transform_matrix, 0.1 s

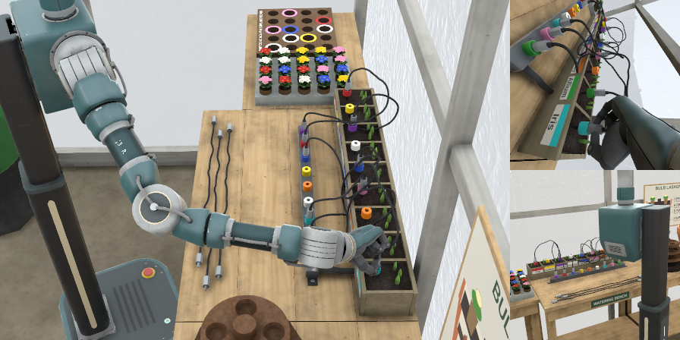R 528 -652 123, 52 -38 -76, 67 74 9, 2, tips 15 34 106, 18 58 109, 7 45 63, -10 43 55, -22 42 50. Base. Camera -40 -1353 1192, 28 69 -67, 92 -40 -3
matrix: -0.528 0.668 0.525 0.528 0.556 0.739 -0.380 -0.652 -0.641 0.091 -0.762 0.123; gripper: 0.002; thumb: 0.015 0.034 0.106; index: 0.018 0.058 0.109; middle: 0.007 0.045 0.063; ring: -0.010 0.043 0.055; little: -0.022 0.042 0.050
base: 0.000 0.000 0.000

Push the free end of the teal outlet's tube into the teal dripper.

matrix: -0.526 0.669 0.525 0.527 0.557 0.738 -0.381 -0.652 -0.642 0.092 -0.761 0.126; gripper: 0.000; thumb: 0.018 0.047 0.099; index: 0.021 0.044 0.100; ring: -0.010 0.043 0.056; little: -0.021 0.042 0.051
